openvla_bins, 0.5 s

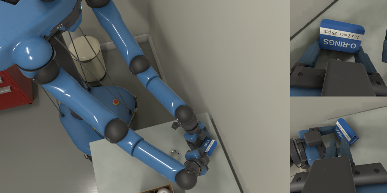R 242 232 1127, 45 -24 86, 43 90 3, 13. L 260 221 1225, 45 66 59, -58 73 -37, 80. Base. Camera 2062, -2 -47 -88

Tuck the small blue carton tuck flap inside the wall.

131 125 138 127 127 129 35 118 112 133 130 151 173 212 128 128 128
